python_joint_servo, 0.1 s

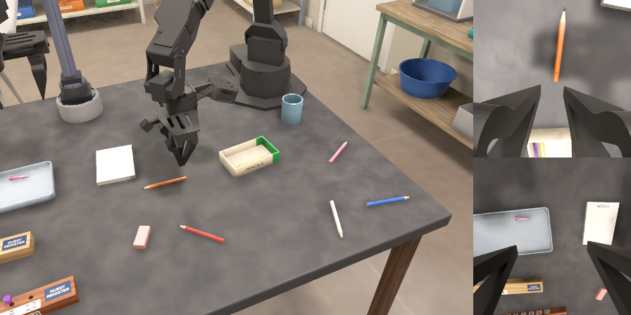R joints 66 16 77 2 86 64, 235 -62 181, -3 3 -100, -3 100 3, 66. L joints 46 14 103 -1 62 140, 340 184 61, 2 1 -100, -100 -6 -2, 21. Camera 904 111 513, -74 24 -63, 32 95 -2
right.servo_j([1.148, 0.285, 1.336, 0.041, 1.507, 1.115])
right.gripper.move(0.066)
left.servo_j([0.803, 0.252, 1.799, -0.016, 1.083, 2.436])
left.gripper.move(0.021)

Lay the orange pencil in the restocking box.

left.servo_j([0.851, 0.333, 1.710, -0.004, 1.095, 2.447])
